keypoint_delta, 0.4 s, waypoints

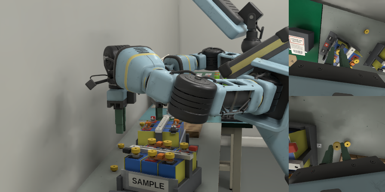R 56 429 1699, 0 100 -1, -17 1 98, 24. L -74 309 1136, 0 100 0, 19 0 98, 16. Base. Camera 511, 0 18 98, 100 2 0

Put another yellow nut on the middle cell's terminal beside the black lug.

R507424473499501524502500477 L500500500 B500500500
